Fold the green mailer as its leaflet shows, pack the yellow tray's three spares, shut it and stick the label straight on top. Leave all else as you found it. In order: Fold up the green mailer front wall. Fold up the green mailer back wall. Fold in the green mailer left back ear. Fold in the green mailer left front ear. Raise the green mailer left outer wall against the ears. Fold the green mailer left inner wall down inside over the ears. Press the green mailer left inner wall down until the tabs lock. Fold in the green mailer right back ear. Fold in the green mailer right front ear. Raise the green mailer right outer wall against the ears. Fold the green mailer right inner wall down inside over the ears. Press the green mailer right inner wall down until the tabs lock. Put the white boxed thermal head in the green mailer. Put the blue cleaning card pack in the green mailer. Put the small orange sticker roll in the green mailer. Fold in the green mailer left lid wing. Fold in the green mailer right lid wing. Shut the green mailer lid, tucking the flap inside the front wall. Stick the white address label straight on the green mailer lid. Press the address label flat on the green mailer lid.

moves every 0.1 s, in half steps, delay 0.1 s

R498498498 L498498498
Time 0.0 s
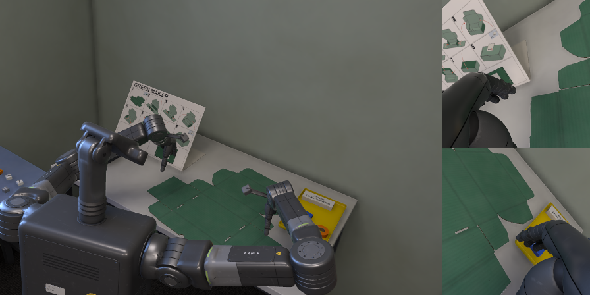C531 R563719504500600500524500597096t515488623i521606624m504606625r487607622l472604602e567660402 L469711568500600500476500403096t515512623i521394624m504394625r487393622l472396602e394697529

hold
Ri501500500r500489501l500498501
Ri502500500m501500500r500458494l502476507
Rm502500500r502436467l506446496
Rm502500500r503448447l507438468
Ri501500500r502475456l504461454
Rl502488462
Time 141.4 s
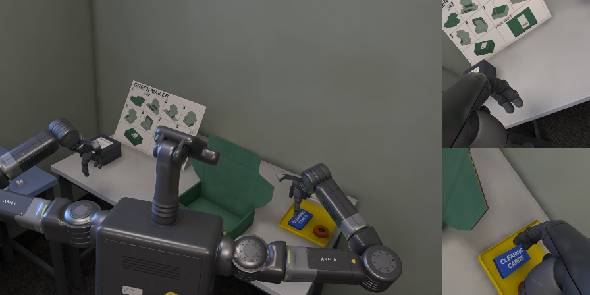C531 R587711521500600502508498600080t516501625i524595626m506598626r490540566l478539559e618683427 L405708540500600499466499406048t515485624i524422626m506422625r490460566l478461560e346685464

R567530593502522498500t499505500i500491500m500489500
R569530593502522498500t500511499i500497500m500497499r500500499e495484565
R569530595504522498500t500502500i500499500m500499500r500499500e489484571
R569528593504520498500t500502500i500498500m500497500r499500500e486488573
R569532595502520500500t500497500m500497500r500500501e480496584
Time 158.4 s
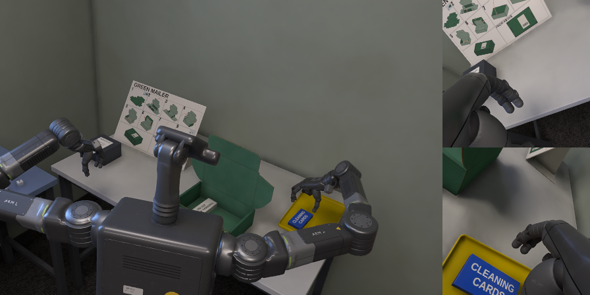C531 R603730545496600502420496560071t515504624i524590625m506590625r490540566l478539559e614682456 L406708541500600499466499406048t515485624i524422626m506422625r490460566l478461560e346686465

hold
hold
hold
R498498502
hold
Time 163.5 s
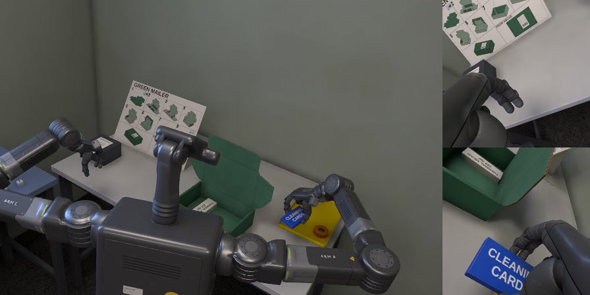C531 R587723517497600504431495573050t515511624i524576625m507576625r490543556l478542551e618686424 L406708541500600499466499406048t515485624i524422626m506422625r490460566l478461560e346685465

R427482417498528500500e488522427
R427486439500530502500e490518453
R430492473498532502500e499506490
R434496505498534502500
R436500529498536500500
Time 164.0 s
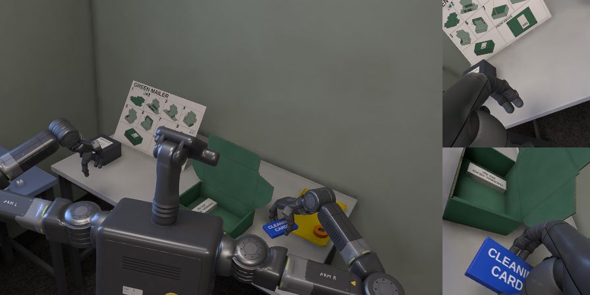C531 R572720500498600505449495586050t515511624i524576625m507576625r490543556l478542551e616690409 L405708540500600499466499406048t515485624i524422626m506422625r490460566l478461560e346686465

R435502541498540502500
R435502547500540502500e511464612
R436502551500542500500e504454626
R438500551500542500500e492450635
R438502551500542502500
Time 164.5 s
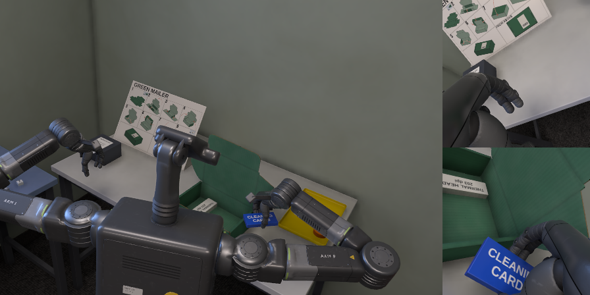C531 R554720509500600504482496598050t515511624i524576625m507576625r490543556l478542551e618682432 L406708541500600499466499406048t515485624i524422626m506422625r490460566l478461560e346685464

R442502549500542502500
R445500546502542500500
R449502544500542500500
R451502544500540500500
R453502544500542500500
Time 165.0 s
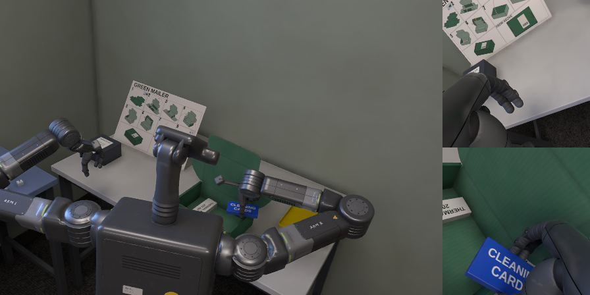C531 R540721521501600504518496598050t515511625i524576625m507576625r490543556l478542551e609672465 L405708541500600499466499406048t515485624i524422626m506422625r490460566l478461560e346685465

R455502544502542500500
R457504543500542500500e422484586
R459504543500542500500e420484576
R470502532500532500500
R485500515502518500500
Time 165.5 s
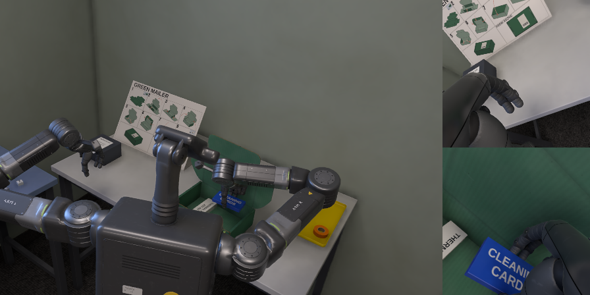C531 R528722533502600503551496586050t515511625i524576625m507576625r490543556l478542551e591668488 L405708541500600499466499406048t515485624i524422626m506422625r490460566l478461560e346685465

hold
hold
hold
hold
hold
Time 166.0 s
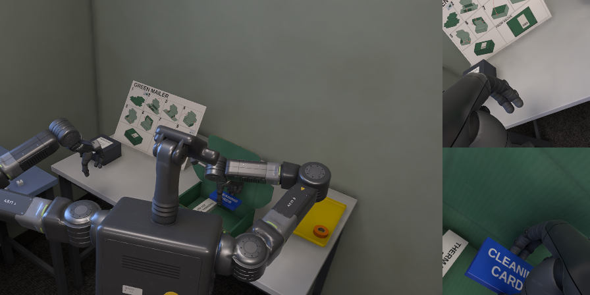C531 R526722535503600504558495581050t515511625i524576625m507576625r490543556l478542551e587668492 L405708541500600499466499406048t515485624i524422626m506422625r490460566l478461560e346685465

R500528498
R498560496
R498582496
R500582498e497540512
R502576496
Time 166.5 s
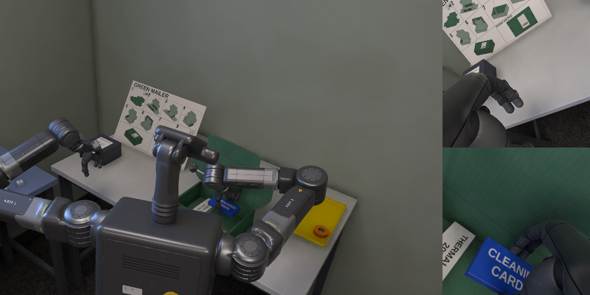C531 R526732535503600504558495582050t515511625i524576625m507576625r490543556l478542551e586673494 L405708541500600499466499406048t515485624i524422626m506422625r490460566l478461560e346685465

R502566496
R500548498
R502532498
R502514498
hold
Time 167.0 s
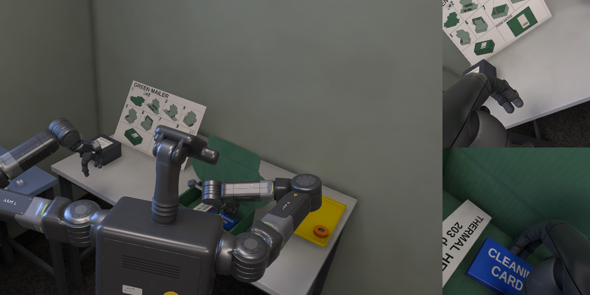C531 R526747534503600504558495582050t515511625i524576625m507576625r490543556l478542551e585681496 L405708541500600499466499406048t515485624i524422626m506422625r490460566l478461560e346685464

hold
Rt500507500i500497500m500497500
Rt499500500i500499500m500499500
Rt500499500i500501500m500501500
Rt500498500i500502500m500502500
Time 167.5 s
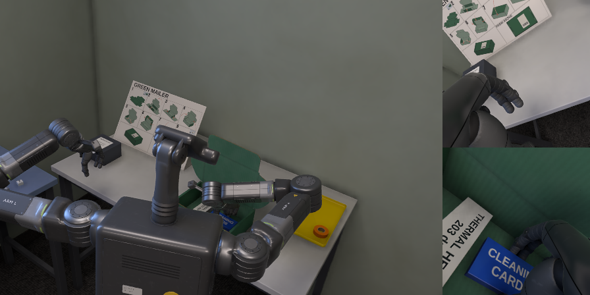C531 R526748534502600504558496582051t515511625i524577626m507577625r490543556l478542551e585682496 L405708541500600499466499406048t515485624i524422626m506422625r490460566l478461560e346685464

Rt500498500i500502500m500502500
Rt500497500i500503500m500503500
hold
Rt500497500
hold
Rt501497500
hold
Rm500501499
hold
R502494500
R502468500m500502500
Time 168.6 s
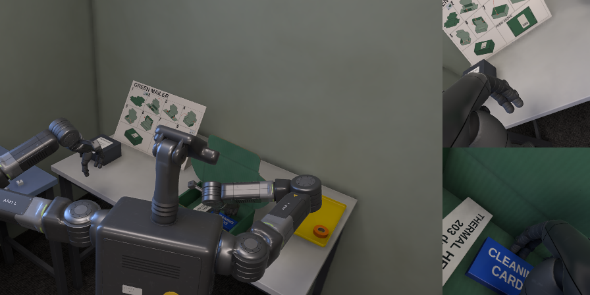C531 R526748534503600504558496582058t515507625i524581625m507580625r490543556l478542551e585682496 L405708541500600499466499406048t515485624i524422626m506422625r490460566l478461560e346685464

R500438498t500501500i500502500m499503501r500497510l501497509e506460494
R498418494t500502500i500501500m500501501
R495416490t500507500i499498500m500498500r500498507l500498506
R493418485t500511500i499495500m500495499r500501499l500501499
R491424483t499501500i500501500m500501500r500500501l500500501e495444490
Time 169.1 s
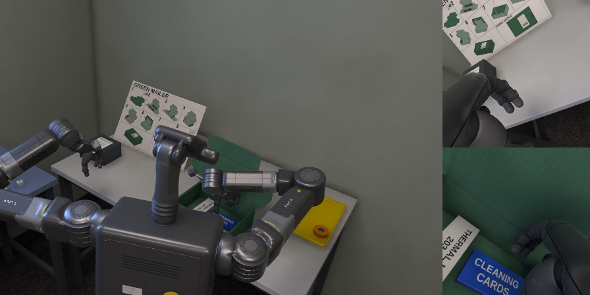C531 R525732533503600504558495582056t516510625i524581625m507581625r490540565l479539559e586674494 L405708541500600499466499406048t515485624i524422626m506422625r490460566l478461560e346685465

R493450487t499499500e493452492
Rr500500502l500500502e496474496
R500498498r500500501
hold
hold
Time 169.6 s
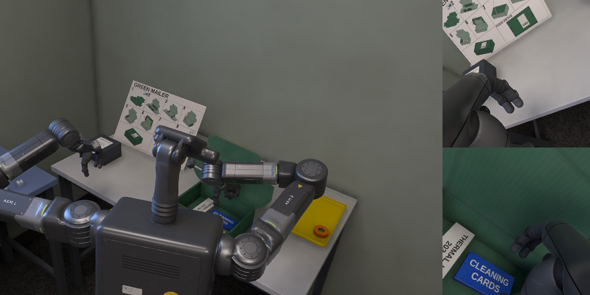C531 R524724531503600504558495582057t515511625i524582625m506583625r490540566l478539560e585666493 L405708541500600499466499406048t515485624i524422626m506422625r490460566l478461560e346685465

hold
hold
R504498498
hold
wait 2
R515494491500484500500t500497500i500503500m500503500
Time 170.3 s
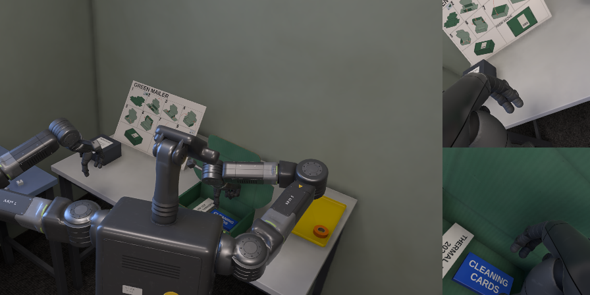C531 R524724532503600504558495582057t515511625i524582625m506583625r490540566l478539560e585666493 L405708541500600499466499406048t515485624i524422626m506422625r490460566l478461560e346685465

R529492484500468500500t500492500i500509500m500508500
R544490477500460500500t500491500i500509500m500509500
R550490470500460500500i500507500
R558490465500460500500
R563490461500462502500
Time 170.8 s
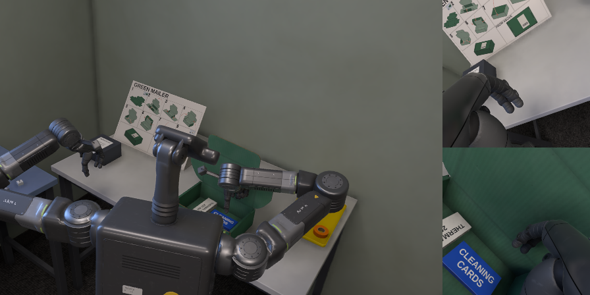C531 R532722527502600504533496594075t515502625i524592626m507592625r490540566l478539560e597668481 L406708541500600499466499406048t515485624i524422626m506422625r490460566l478461560e346685465

R569494457500464502500
R573496452500464500500
R580498446500462500500
R585498437500462500500
R591498431500466500500
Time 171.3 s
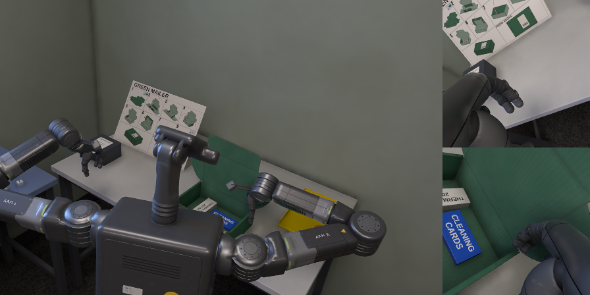C531 R550721516500600504502496600076t515502625i524592626m507592625r490540566l478539560e615676450 L405708541500600499466499406048t515485624i524422626m506422625r490460566l478461560e346685464

R593498433500470500500
R596500442500478500500
R601500456500486500500e479546379
R605504478e480536417
R606506500e486524451
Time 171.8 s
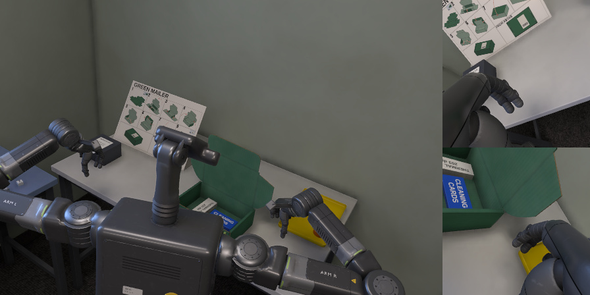C531 R574721501499600505482495598076t515502625i524592626m507592625r490540566l478539560e616689410 L405708540500600499466499406048t515485624i524422626m506422625r490460566l478461560e346685464

R606512522e495506484
R603516536498504498500e503496508
R598518551498508498500e510488529
R593518561500510498500
R586518572500512498500
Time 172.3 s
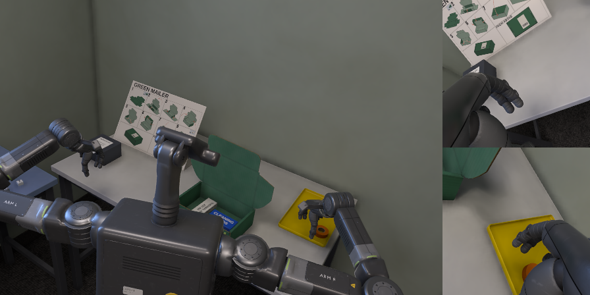C531 R599725509499600504485496599076t515502625i524592626m507592625r490540566l478539560e615691407 L406708540500600499466499406048t515485624i524422626m506422625r490460566l478461560e346686465

R582520578500514498500
R577520584502516498500
R568518581502516498500e510478571
R542510555502512498500e506482550
R516502523e504490520
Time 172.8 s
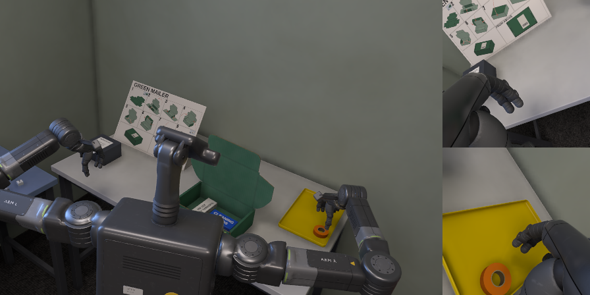C531 R619730528499600504497496600076t515502625i524592626m507592625r490540566l478539560e618687423 L406708541500600499466499406048t515485624i524422626m506422625r490460566l478461560e346686465

Re502500502
R498496498500500500500
hold
R498498500
R498514500
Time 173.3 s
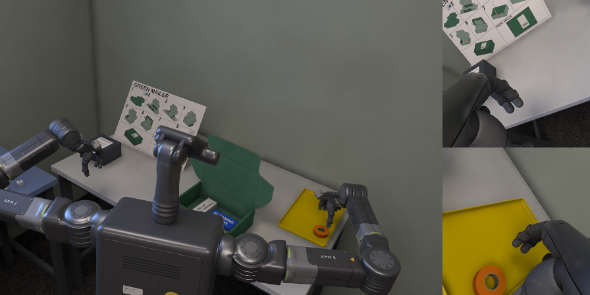C531 R620730529500600504498496600076t515502625i524592626m507592625r490540566l478539560e618686425 L406708541500600499466499406048t515485624i524422626m506422625r490460566l478461560e346685464

R498538500
R498556500
R498556498
R500548500
R500542500
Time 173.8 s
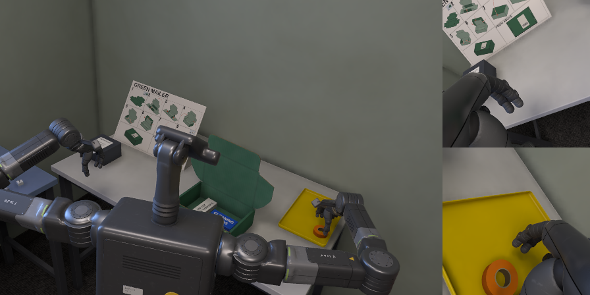C531 R619740529500600504498496600076t515502625i524592626m507592625r490540566l478539560e618686426 L406708541500600499466499406048t515485624i524422626m506422625r490460566l478461560e346685464

R500534500
R498528498
R498518498
hold
R500500500
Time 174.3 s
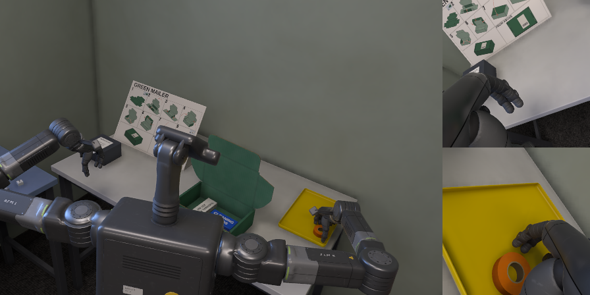C531 R619748529500600504498496600076t515501625i524592626m507592625r490540566l478539560e619687426 L406708541500600499466499406048t515485624i524422626m506422625r490460566l478461560e346685464

hold
Rt501500500
Rt500502500i500498500m500497500
Rt500504500i500496500m500495500
hold
Rt500504500i500496500m500495500
Rt500504500i500496500m500495500
